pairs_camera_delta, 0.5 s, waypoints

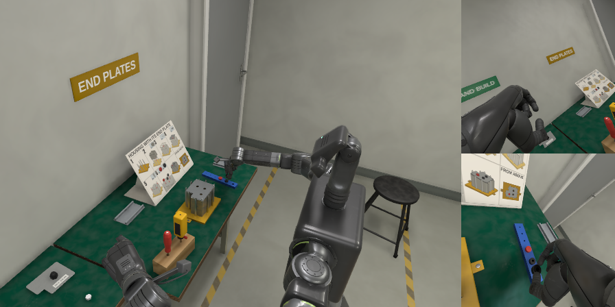R -15 123 1751, -7 85 53, -23 -53 82, 7, tips 17 31 107, 18 61 108, 6 45 63, -10 42 56, -22 42 51. L -262 263 838, -28 28 92, 55 83 -9, 7, tips 18 -31 106, 18 -63 108, 6 -44 74, -10 -40 66, -21 -39 60. Base. Camera 1138, 7 -84 -54

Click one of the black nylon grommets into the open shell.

R: position x=-66 y=-17 z=-101 rotation rx=+0.5 ry=-10.7 rz=-6.8 grip=-7 thumb thumb_x=+1 thumb_y=+5 thumb_z=-3 index index_x=+1 index_y=-6 index_z=-2 middle middle_x=+0 middle_y=+0 middle_z=+1 ring ring_x=+0 ring_y=+0 ring_z=+0 little little_x=+1 little_y=-1 little_z=+0 | L: position x=+0 y=+0 z=+0 rotation rx=+0.1 ry=+0.0 rz=+0.0 grip=-1 thumb thumb_x=+0 thumb_y=+0 thumb_z=+0 index index_x=+0 index_y=+1 index_z=+0 middle middle_x=+0 middle_y=+0 middle_z=+0 ring ring_x=+0 ring_y=+1 ring_z=-1 little little_x=+0 little_y=+0 little_z=+0 | base forward=+0 left=+0 turn_left=+0.0
